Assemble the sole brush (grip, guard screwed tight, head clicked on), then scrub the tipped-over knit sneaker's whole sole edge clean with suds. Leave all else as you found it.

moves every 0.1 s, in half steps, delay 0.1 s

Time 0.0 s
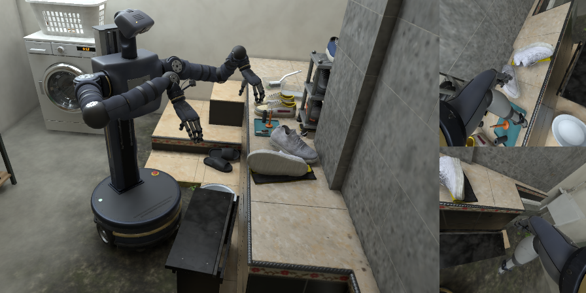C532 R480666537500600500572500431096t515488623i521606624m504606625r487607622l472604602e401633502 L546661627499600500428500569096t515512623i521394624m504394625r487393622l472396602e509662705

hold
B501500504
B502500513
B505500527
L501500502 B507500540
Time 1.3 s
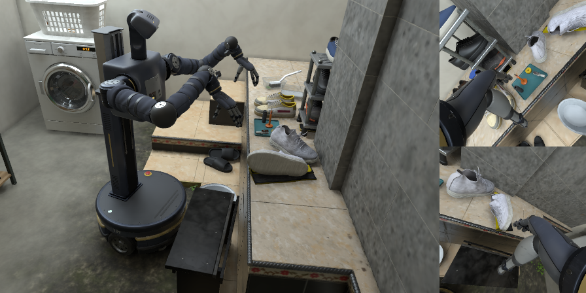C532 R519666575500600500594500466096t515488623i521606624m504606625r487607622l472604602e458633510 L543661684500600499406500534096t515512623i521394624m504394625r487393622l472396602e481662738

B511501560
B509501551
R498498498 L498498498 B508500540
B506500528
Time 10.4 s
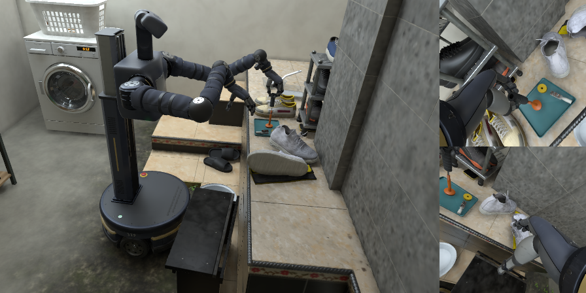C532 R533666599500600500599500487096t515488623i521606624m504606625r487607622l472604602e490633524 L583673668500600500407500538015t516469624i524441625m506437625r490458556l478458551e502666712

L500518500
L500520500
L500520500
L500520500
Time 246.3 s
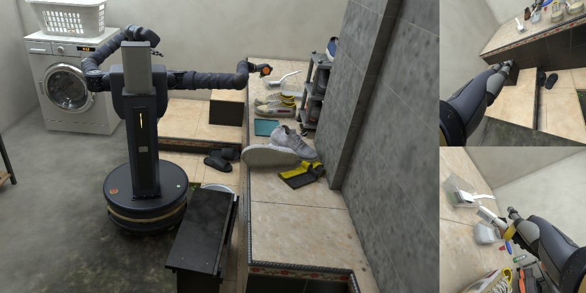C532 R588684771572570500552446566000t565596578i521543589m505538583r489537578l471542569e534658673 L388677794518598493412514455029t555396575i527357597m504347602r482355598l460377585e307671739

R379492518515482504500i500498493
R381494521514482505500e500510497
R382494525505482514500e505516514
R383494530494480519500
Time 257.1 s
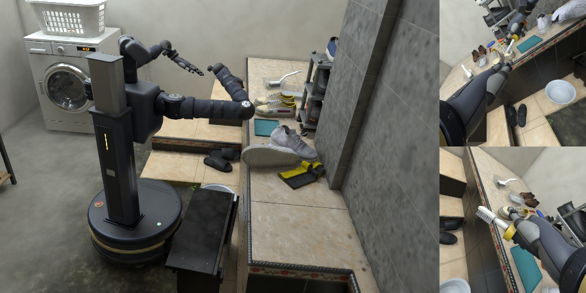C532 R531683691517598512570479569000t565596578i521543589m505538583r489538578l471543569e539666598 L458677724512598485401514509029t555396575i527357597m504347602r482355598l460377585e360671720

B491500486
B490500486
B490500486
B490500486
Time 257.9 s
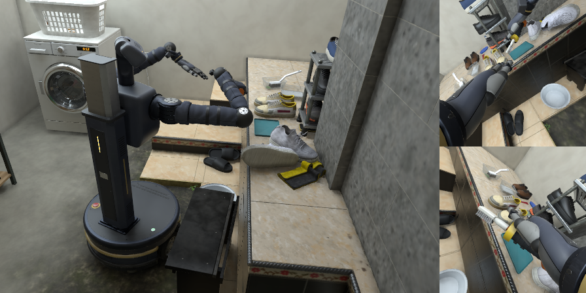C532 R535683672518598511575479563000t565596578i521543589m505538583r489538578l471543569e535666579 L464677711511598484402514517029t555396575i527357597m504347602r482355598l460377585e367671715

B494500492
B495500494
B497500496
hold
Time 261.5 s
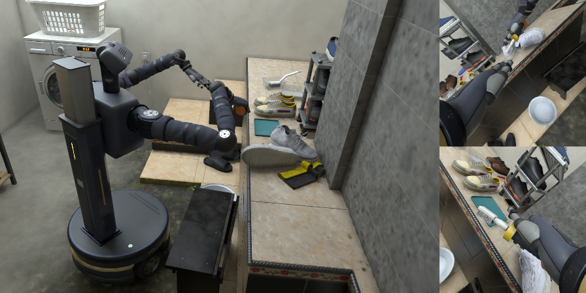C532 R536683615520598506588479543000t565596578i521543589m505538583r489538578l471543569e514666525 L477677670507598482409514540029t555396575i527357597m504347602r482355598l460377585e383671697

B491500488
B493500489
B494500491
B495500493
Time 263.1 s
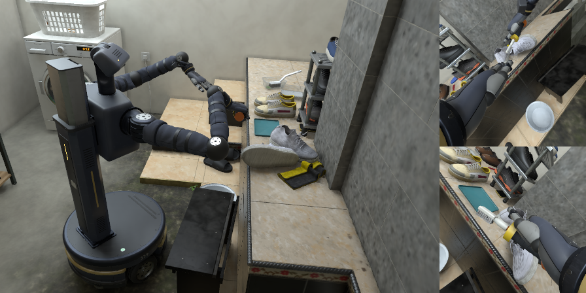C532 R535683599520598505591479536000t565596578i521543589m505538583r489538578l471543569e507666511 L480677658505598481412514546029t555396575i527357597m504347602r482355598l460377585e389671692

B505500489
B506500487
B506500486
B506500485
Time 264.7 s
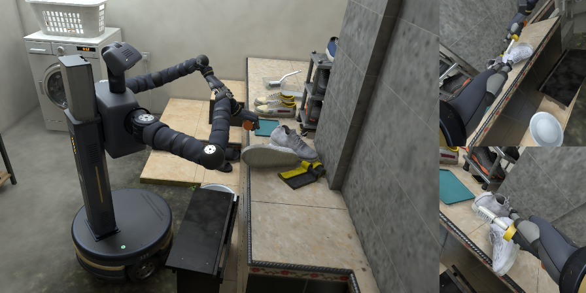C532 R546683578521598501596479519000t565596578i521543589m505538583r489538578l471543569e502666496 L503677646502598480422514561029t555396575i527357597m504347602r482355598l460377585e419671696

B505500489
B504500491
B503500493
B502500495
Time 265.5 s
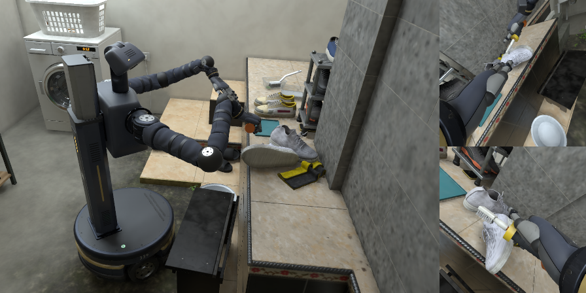C532 R548683572521598500597479515000t565596578i521543589m505538583r489538578l471543569e501666492 L508677642501598480425514565029t555396575i527357597m504347602r482355598l460377585e426671696

B502500496
B503500494
B503500492
B504500490
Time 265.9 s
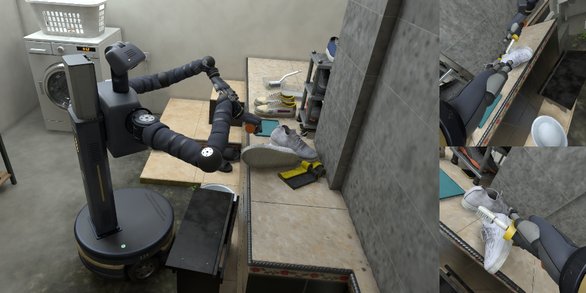C532 R549683571521598500597479514000t565596578i521543589m505538583r489538578l471543569e500666491 L510677641501598480426514566029t555396575i527357597m504347602r482355598l460377585e428671696

B505500489
B505500488
B505500487
B506500485
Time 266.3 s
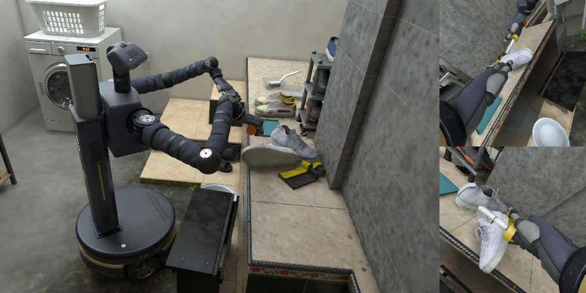C532 R550683567521598499597479511000t565596578i521543589m505538583r489538578l471543569e499666489 L513677638500598480428514568029t555396575i527357597m504347602r482355598l460377585e434671695

B507500484
B507500483
B507500483
B507500483
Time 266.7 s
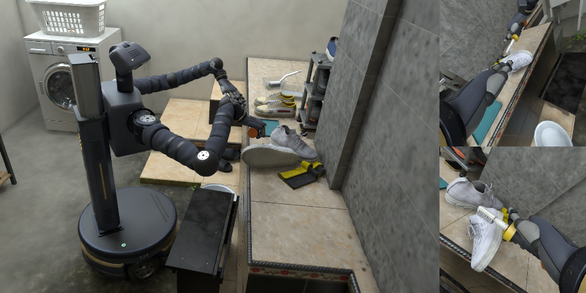C532 R552683561521598498598479506000t565596578i521543589m505538583r489538578l471543569e497666485 L518677634499598480431514571029t555396575i527357597m504347602r482355598l460377585e442671695

B508500483
B508500483
B507500483
B507500483
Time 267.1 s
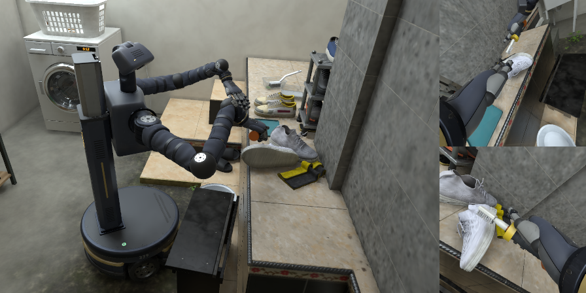C532 R554683554521598497598479501000t565596578i521543589m505538583r489538578l471543569e495666481 L524677628498598480435514575029t555396575i527357597m504347602r482355598l460377585e450671693

B507500484
B506500485
B506500486
B505500487
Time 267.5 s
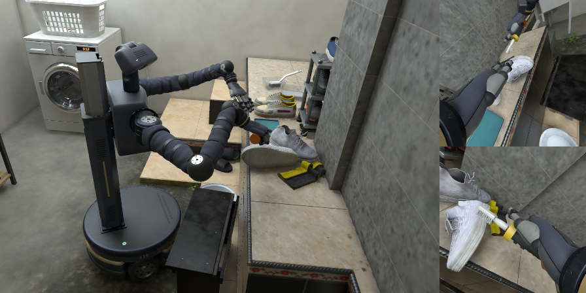C532 R555683547521598496598479496000t565596578i521543589m505538583r489538578l471543569e493666478 L529677623497598481439514578029t555396575i527357597m504347602r482355598l460377585e458671692

B505500488
B504500490
B504500491
B503500493
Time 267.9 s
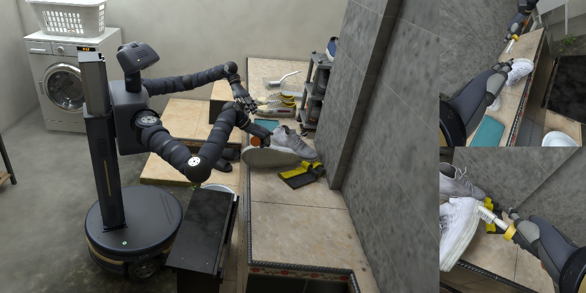C532 R555683542520598496598479493000t565596578i521543589m505538583r489538578l471543569e491666475 L532677619496598481442514580029t555396575i527357597m504347602r482355598l460377585e464671690

B502500495
B501500497
hold
B503500494
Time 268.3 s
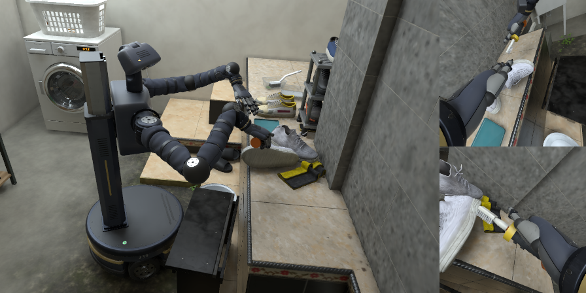C532 R555683540520598495597479491000t565596578i521543589m505538583r489538578l471543569e490666474 L533677617496598481443514581029t555396575i527357597m504347602r482355598l460377585e467671690

B506500486
B507500483
hold
hold
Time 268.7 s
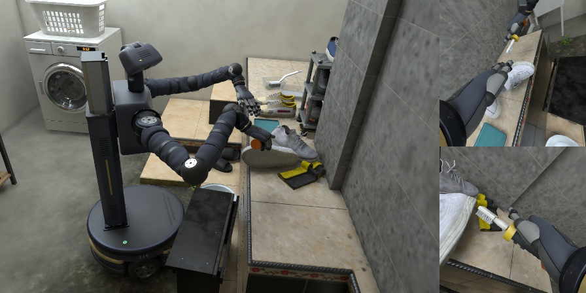C532 R556683536520598494597479488000t565596578i521543589m505538583r489538578l471543569e488666472 L536677614495598481446514583029t555396575i527357597m504347602r482355598l460377585e472671688

hold
hold
hold
hold
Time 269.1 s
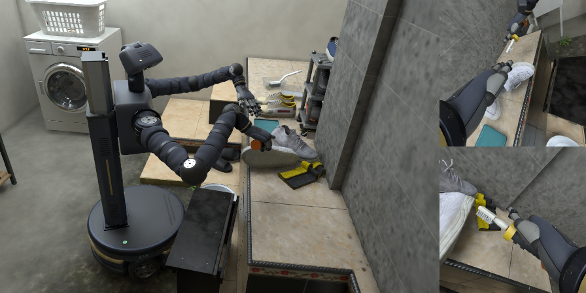C532 R556683535520598494597479487000t565596578i521543589m505538583r489538578l471543569e488666472 L536677613495598481446514583029t555396575i527357597m504347602r482355598l460377585e473671688

hold
L509506495
L523514489502498499500
L544528476503494498500
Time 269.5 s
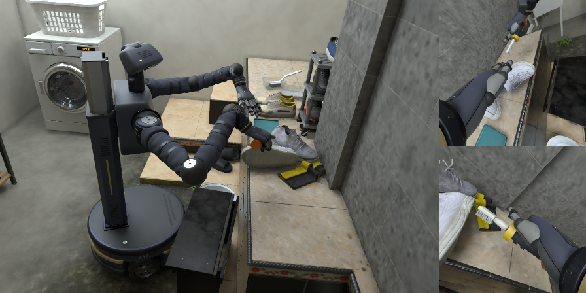C532 R556683536520598494597479487000t565596578i521543589m505538583r489538578l471543569e488666472 L537678613496598481446514583029t555396575i527357597m504347602r482355598l460377585e473671687

L561538469503492498500
L571544463503492498500
R500500500 L574546461504492495500
L574546461504492495500
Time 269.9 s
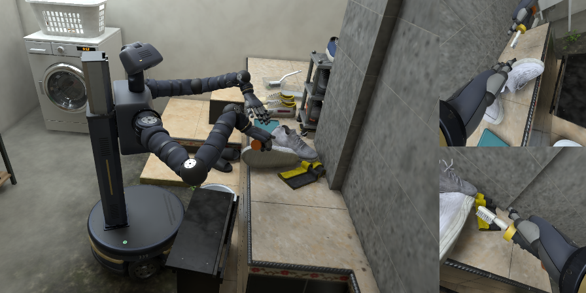C532 R556683536520598494597479487000t565596578i521543589m505538583r489538578l471543569e488666472 L550686607497599483442512580029t555396575i527357597m504347602r482355598l460377585e478671677

R501500502 L573548462504490495500
R513504506503494501500 L573548462504490495500e521480421
R530510512504486502500 L569550464504492495500
R556520525507474505500 L549550476504494495500
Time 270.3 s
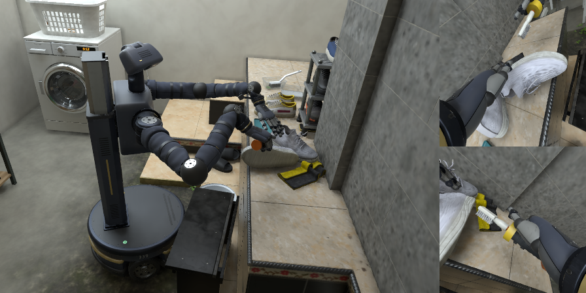C532 R557684536520598495597480489000t565596578i521543589m505538583r489538578l471543569e488666472 L566696599500599486437511577029t555396575i527357597m504347602r482355598l460377585e484670660

R578530538510462506500i500499496m501500497r500500497 L525554488e503492470
R591534544513456506500 L511550498e498490501
R593534543513456506500m500500496 L503538505e501508506
R576540534511466503500 L498530501e500518504
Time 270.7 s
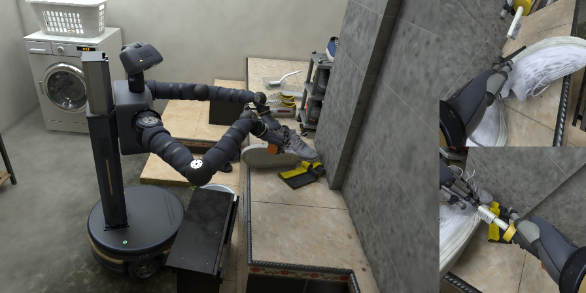C532 R572690544515599506598485513000t565596578i521543589m505538584r489538578l471543569e493669476 L573707596502599488435510575029t555396575i527357597m504347602r482355598l460377585e485667651

R551546523507476500500i500499495 L499524503
R526538513504488500500i500498493m500500491r500500493l500499498 L499520503
R509526504 L498518501i500503504
R503512501 Li499504505m499503503
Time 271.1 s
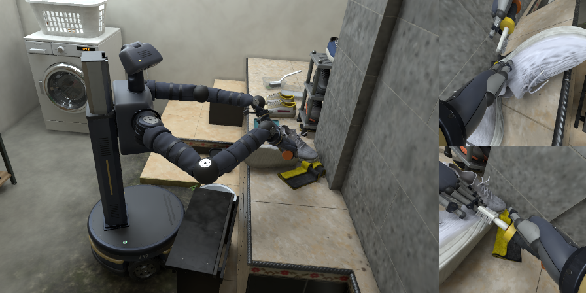C532 R584698550510598514594486530000t565596578i521543589m505538583r489538578l471543569e499672482 L573711596504599486435513575032t555396575i527353593m505345599r482355598l460377585e485671653

R502504499i500499494m500500493r500500495 Lm499503504
L500512500i499506507m499503504
hold
L498512501i499506507m498505505
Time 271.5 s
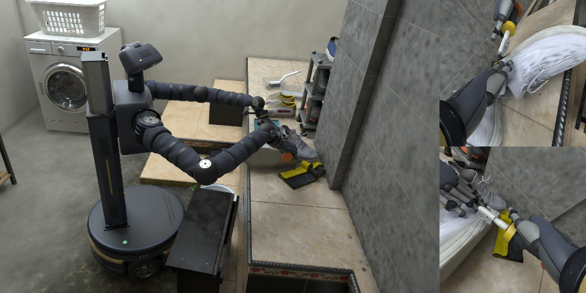C532 R584700550511598514594485530000t565596578i521543588m505538583r489538578l471542569e498673482 L573712596505599486436514575032t555396575i527353593m505344599r482355598l460377585e485671654

Li499507508m498505505
Lm498505506
Li499507508
R502502499 Li499508509
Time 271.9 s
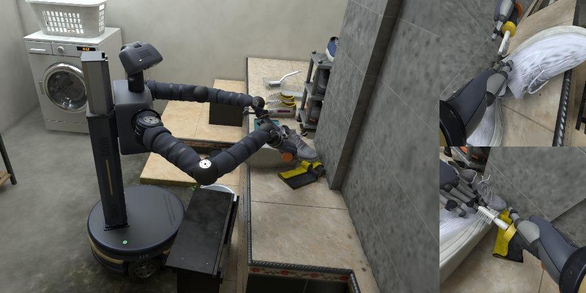C532 R584700550511598515594485530000t565596578i521543588m505538583r489538578l471542569e498673482 L573711596505599485436514575031t555396575i527354594m504345600r482355598l460377585e485671654

Lm499505506
Li499509510
R502502499
Li499509510
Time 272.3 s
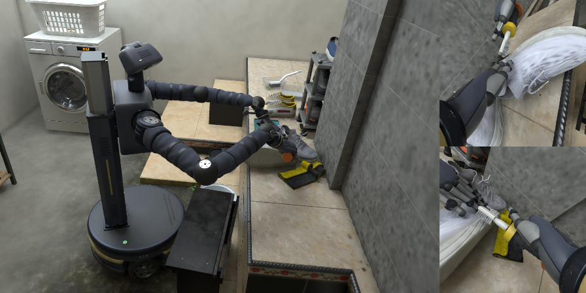C532 R584700550511598515594485530000t565596578i521543588m505538583r489538578l471542569e498673482 L573711596505599485436515575031t555396575i527355595m504346601r482355598l460377585e485671654

Lm499505505
Li499510510
R503504501500498500500 Lm499504504
R503508501
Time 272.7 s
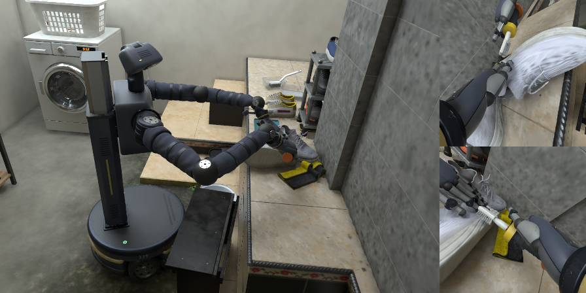C532 R584700550511598515594485530000t565596578i521543588m505538583r489538578l471542569e498673482 L573711596505599485436515575030t555396575i526355596m504347602r482355598l460377585e485671654

R504516500501500497500 Li500510510m499504504
R507522500
R507522500501500497500
R507520500
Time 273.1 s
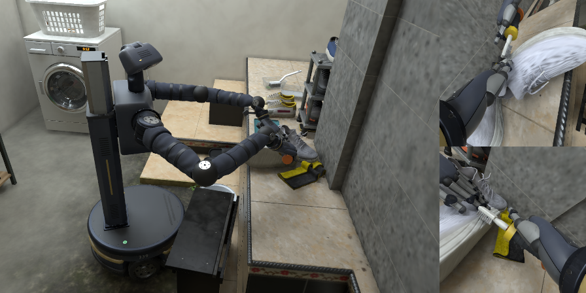C532 R585703550512598515594484531000t565596578i521543588m505538583r489538578l471542569e498674481 L573711595505599485436515575030t555396575i527356596m504347602r482355598l460377585e485671654

R499510498 Li500510511
R484502496498500504500 Lm499504505
R466494494i500499496m500500497r500500498l500500499 Li500511511
R454486492500498496500m500500496r500500497 Li500510510
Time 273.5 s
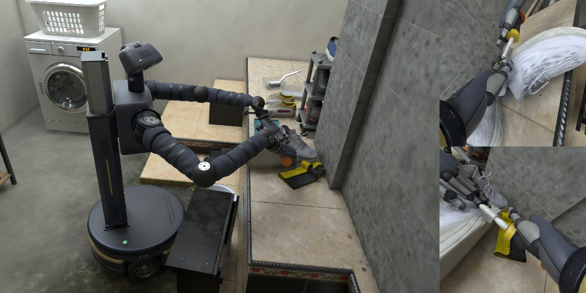C532 R584705549512598515594484531000t565597578i521543588m505538583r489538578l471542569e497675480 L573711596505599485436515575030t555396575i527356596m504347602r482355598l460377585e485671654

R447484489503496485500i500499495
R446484487502496476500 Li499511511m499504504
R446486490504496467500i500498493m500500491r500500493l500500498
R448490491507496457500
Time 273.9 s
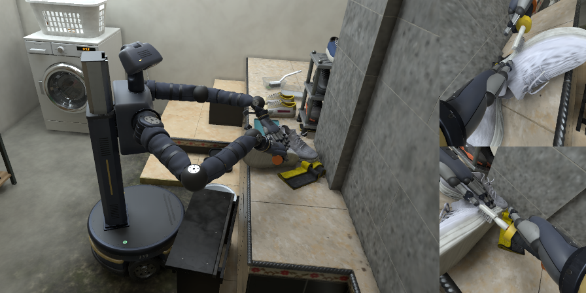C532 R573701547522596517591473531000t565597578i521543589m505538583r489538578l471542569e487673471 L573711596505599485436515575030t555396575i527356596m504347602r482355598l460377585e485671654

R451494492507494452500
R456498496506494459500
R469502499504496472500
R488502503504498486500 Li500512511m499503503
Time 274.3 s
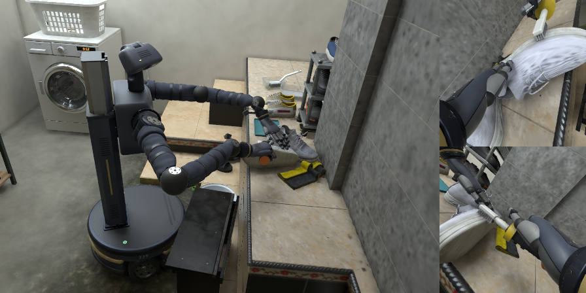C532 R563698545551583523577444532000t565596578i521543588m505538583r489538577l471542569e471669462 L573711595505599485436515575030t555396575i526356596m504347602r482355598l460377585e485671654

R498502501501498497500
R503502501
Ri500499494m501500493r500500495
Ri500499496m501500496r500500497
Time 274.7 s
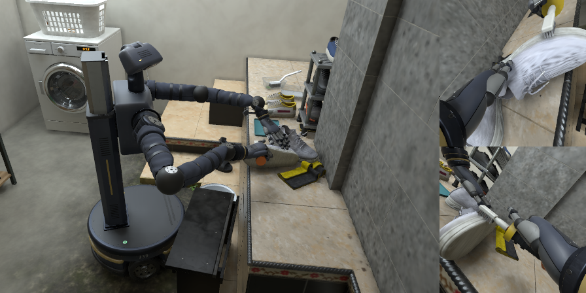C532 R561698546555579525573439532000t565596578i521543588m505538583r489538577l471542569e469668461 L573711595505599485436515575029t555396575i527356596m504347602r482355598l460377585e485671654

Ri500499495
R509502499497502506500m500500496 Li500512512
R526504501495504519500m500500493r500500494
R541506503494504534500
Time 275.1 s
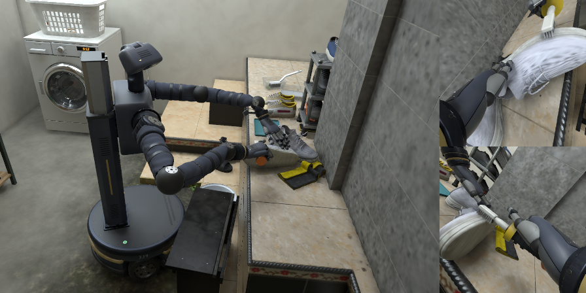C532 R562698546554580525574441532000t565596578i521543589m505538583r489538578l471542569e470668461 L573711595505599485435515575029t555396575i527356596m504347602r482355598l460377585e485671654

R550510506491504545500i500499496m500500497r500500497l500500499 Lm500502503
R552514509491502547500
R554516513492502542500e576508551
R555518512493502532500r500500498 Lm499502502
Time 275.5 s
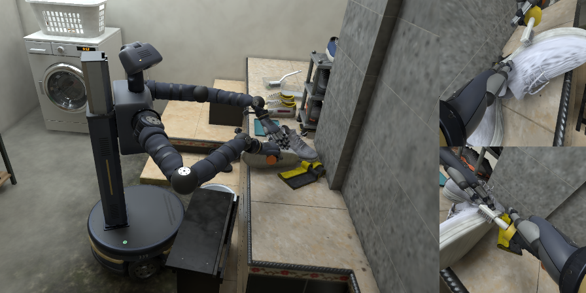C532 R571700547529594519589466532000t565596578i521543589m505539584r489538578l471543569e483673469 L573711596505599485435515575030t555396575i527356596m505347602r482355598l460377585e485671654

R555520512493502520500r500500497 Lm499501501
R553522511495502512500
R543520507 Li499513512m499502502
R533514504498500497500m500500496
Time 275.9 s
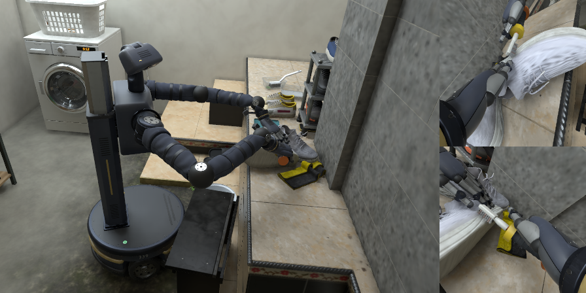C532 R581704549512598516594484531000t565596578i521543589m505539584r489538578l471543569e496674479 L573711596505599485435515575030t555396575i527356596m505346602r482355598l460377585e485671654

R518510503499500494500i500499495
hold
Ri501498493m500500491r500499493l500499498 Li500513512m499502502
R502504499
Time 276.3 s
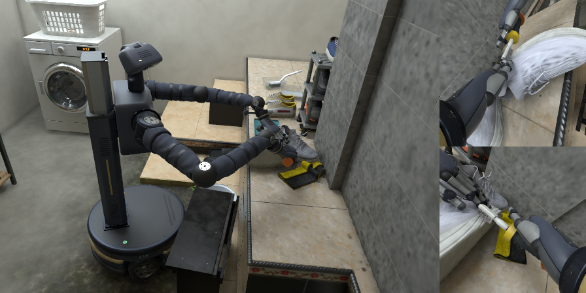C532 R586706550513598516593482532000t565596578i521543589m505539584r489538578l471543569e497675481 L573711595505599485435515575030t555396575i527357597m504347602r482355598l460377585e485671654

hold
Ri500498493 Li500513513
R497502499497500502500
R486498496496500505500
